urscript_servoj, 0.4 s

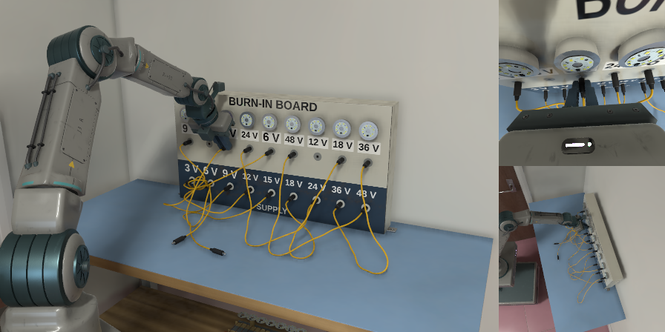R joints -42 35 -28 83 20 26 -4, 723 253 195, 64 14 -76, 22 -98 0, 11. Torso joints 429. Base. Camera -253 -696 545, 72 63 -29, 66 -75 -2
servoj([-0.7244, 0.6086, -0.4911, 1.4520, 0.3406, 0.4455, -0.0641])
rq_move(230)
set_torso([0.429])
set_base([0.000, 0.000, 0.0000])

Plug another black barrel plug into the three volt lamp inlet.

servoj([-0.7158, 0.6227, -0.4851, 1.4331, 0.3454, 0.4386, -0.0667])
rq_move(255)
set_base([0.000, 0.000, 0.0001])
